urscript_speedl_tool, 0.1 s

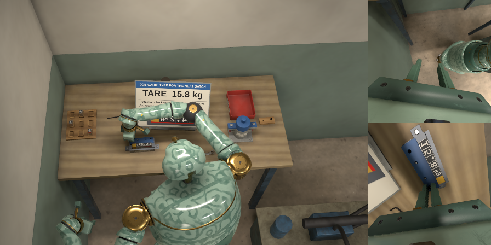R -214 1786 924, 0 100 0, -16 0 -99, 9. L -386 1796 515, 18 90 40, 94 -3 -34, 41. Base. Camera 1841, 2 87 50, 100 -2 0

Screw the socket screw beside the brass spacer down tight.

speedl(in_tool([0.000, 0.000, 0.000, 0.00, 0.00, 0.00]), a=5) # right
rq_move(255) # right
speedl(in_tool([0.000, 0.000, 0.000, 0.00, 0.00, 0.00]), a=5) # left
rq_move(161) # left
set_base([0.000, 0.000, 0.00])
